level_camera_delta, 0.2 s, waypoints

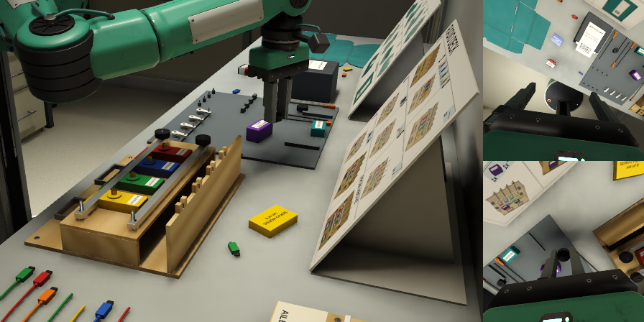R 74 337 910, 0 100 -1, -68 -1 -73, 24. L 35 112 1409, 0 100 0, 0 0 -100, 110. Base. Camera 431, 1 43 90, 100 -3 0

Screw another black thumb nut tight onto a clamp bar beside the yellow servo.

R471489455500442501476 L500500500 B500500500
